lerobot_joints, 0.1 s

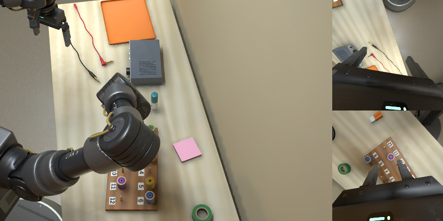R joints -7 135 11 135 -70 46 142, 260 -435 152, -34 -2 -94, -4 100 -1, 52. L joints 138 -15 -123 60 -77 62 158, 527 -27 258, 0 0 -100, 0 100 0, 110. Torso joints 540. Camera -275 -755 1290, 54 21 -81, 40 -91 4
{"right_j1.pos": -7.5, "right_j2.pos": 135.4, "right_j3.pos": 11.2, "right_j4.pos": 135.2, "right_j5.pos": -69.6, "right_j6.pos": 46.4, "right_j7.pos": 141.6, "right_grip.pos": 48, "left_j1.pos": 137.9, "left_j2.pos": -15.2, "left_j3.pos": -123.3, "left_j4.pos": 60.4, "left_j5.pos": -76.7, "left_j6.pos": 62.2, "left_j7.pos": 158.5, "left_grip.pos": 100, "t1.pos": 540.0}

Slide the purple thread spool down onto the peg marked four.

{"right_j1.pos": -16.0, "right_j2.pos": 134.2, "right_j3.pos": 11.9, "right_j4.pos": 138.7, "right_j5.pos": -66.5, "right_j6.pos": 42.8, "right_j7.pos": 146.3, "right_grip.pos": 48, "left_j1.pos": 137.8, "left_j2.pos": -15.2, "left_j3.pos": -123.4, "left_j4.pos": 60.3, "left_j5.pos": -76.7, "left_j6.pos": 62.2, "left_j7.pos": 158.4, "left_grip.pos": 100, "t1.pos": 540.0}
